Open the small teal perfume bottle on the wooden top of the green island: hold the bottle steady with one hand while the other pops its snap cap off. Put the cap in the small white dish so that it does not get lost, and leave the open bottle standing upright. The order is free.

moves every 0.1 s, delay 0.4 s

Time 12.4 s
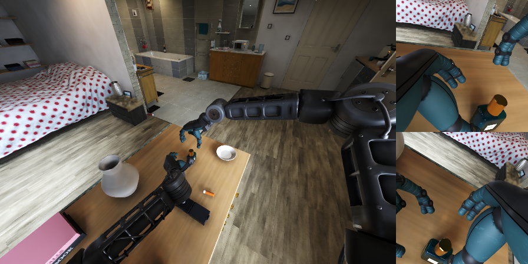C540 R492612363495599491415500553065t515507625i524586625m506586625r490540566e590538312 L483627348540565565585500447065t515493624i524413625m506413625r490460566e428601234

R500517499500499500500t500504500i500495500m500495500 L511515515t500496500i500505500m500505500e522504508
R499516498t500504500i500495500m500495500 L509512512t500496500i500505500m500505500e518503506
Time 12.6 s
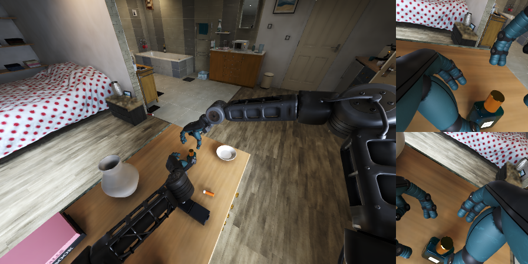C540 R492615363495599491414500552062t515508625i524584625m506585625r490540566e589539312 L485629350540564565585500448061t515491624i524415625m506415625r490460566e432599237

R499513498t500504500i500495500m500495500 L505508508t500496500i500505500m500505500
R500511499t500504500i500495500m500495500 L503504505t500496500i500505500m500505500
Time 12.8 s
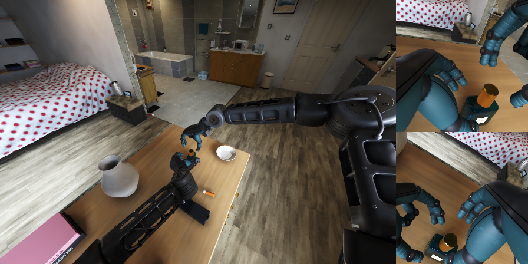C540 R492618362495599491414500552056t515510625i524581625m506581625r490540566e589540313 L488633354540565565586500448055t515488624i524418625m506418625r490460566e437599239

R500507500t500504500i500495500m500495500 L501502502t500496500i500505500m500505500
R499504500t500504500i500495500m500495500 Lt500496500i500506500m500505500
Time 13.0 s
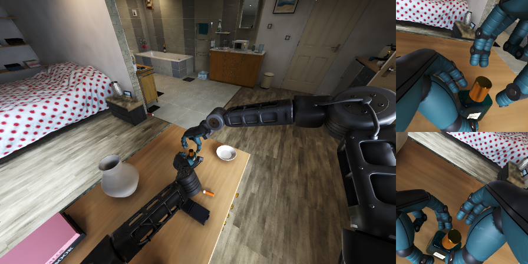C540 R492622362495599491414500551051t515513625i524578625m506578625r490540566e588541314 L490636357539564566586500449050t515486624i524421626m506421625r490460566e440600240

Rt500505500i500495500m500495500 L500500500t500496500i500505500m500505500
R500501500t500505500i500495500m500495500 Lt500496500i500506500m500505500
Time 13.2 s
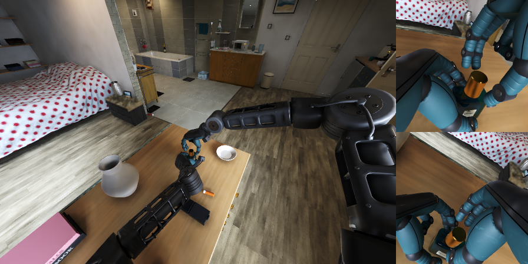C540 R492624362495599491414500551045t515515625i524575625m506575625r490540566e588541314 L491637359539564566586500449044t515484624i524424626m506424625r490460566e442600241

Rt500505500i500494500m500495500 Lt499496500i500501500m500505500
Rt500505500i500494500m500495500 Lt499496500i500499500m500505500
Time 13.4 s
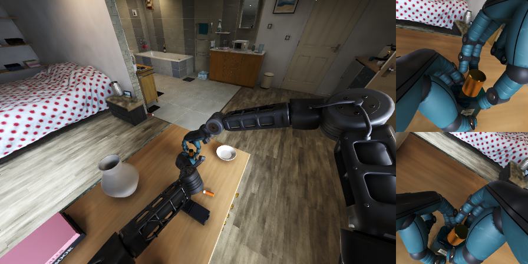C540 R492625362495599491414500551040t515517625i524572625m506572625r490540566e588542314 L491638359539564566586500449039t515481624i524428626m506427625r490460566e442600241

Rt500505500i500494500m500495500 Lt500498500i500502500m500501500
Rt500505500i500494500m501495500 Lt501486497i499509498m500507497r500500498
